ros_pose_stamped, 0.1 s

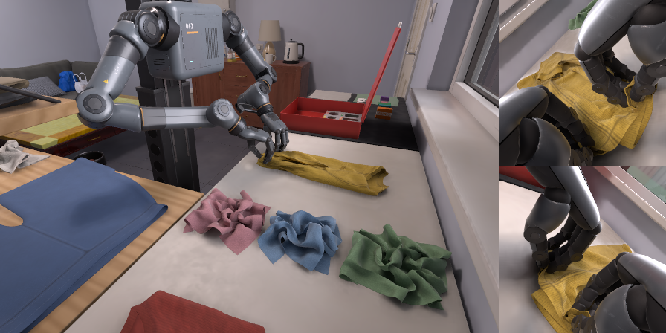R 432 -89 779, 15 11 -98, 82 54 19, 0, tips 18 44 120, 25 58 124, 6 57 124, -13 54 121. L 432 2 776, 8 -5 -100, -95 29 -9, 0, tips 18 -46 119, 25 -58 124, 6 -57 123, -13 -54 121. Base. Camera 840 -844 1199, -46 75 -47, 85 52 0
right_pose: {position: {x: 0.4318, y: -0.0886, z: 0.7793}, orientation: {x: 0.471, y: 0.877, z: 0.084, w: 0.042}}
right_gripper: {position: 0.0000}
right_thumb: {thumb_x: 0.0177, thumb_y: 0.0442, thumb_z: 0.1203}
right_index: {index_x: 0.0245, index_y: 0.0584, index_z: 0.1245}
right_middle: {middle_x: 0.0056, middle_y: 0.0573, middle_z: 0.1240}
right_ring: {ring_x: -0.0132, ring_y: 0.0536, ring_z: 0.1212}
left_pose: {position: {x: 0.4318, y: 0.0019, z: 0.7755}, orientation: {x: -0.595, y: 0.803, z: -0.044, w: 0.018}}
left_gripper: {position: 0.0000}
left_thumb: {thumb_x: 0.0176, thumb_y: -0.0459, thumb_z: 0.1193}
left_index: {index_x: 0.0245, index_y: -0.0584, index_z: 0.1241}
left_middle: {middle_x: 0.0056, middle_y: -0.0565, middle_z: 0.1234}
left_ring: {ring_x: -0.0132, ring_y: -0.0537, ring_z: 0.1212}
base: {forward: 0.0000, left: 0.0000, turn_left: 0.000}

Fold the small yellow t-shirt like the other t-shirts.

right_pose: {position: {x: 0.4329, y: -0.0891, z: 0.7758}, orientation: {x: 0.472, y: 0.877, z: 0.081, w: 0.040}}
right_thumb: {thumb_x: 0.0217, thumb_y: 0.0702, thumb_z: 0.1063}
right_index: {index_x: 0.0225, index_y: 0.0376, index_z: 0.1153}
right_middle: {middle_x: 0.0056, middle_y: 0.0466, middle_z: 0.1189}
right_ring: {ring_x: -0.0132, ring_y: 0.0518, ring_z: 0.1210}
left_pose: {position: {x: 0.4326, y: 0.0030, z: 0.7714}, orientation: {x: -0.595, y: 0.802, z: -0.040, w: 0.017}}
left_thumb: {thumb_x: 0.0217, thumb_y: -0.0682, thumb_z: 0.1071}
left_index: {index_x: 0.0226, index_y: -0.0392, index_z: 0.1155}
left_middle: {middle_x: 0.0056, middle_y: -0.0481, middle_z: 0.1197}
left_ring: {ring_x: -0.0131, ring_y: -0.0525, ring_z: 0.1212}
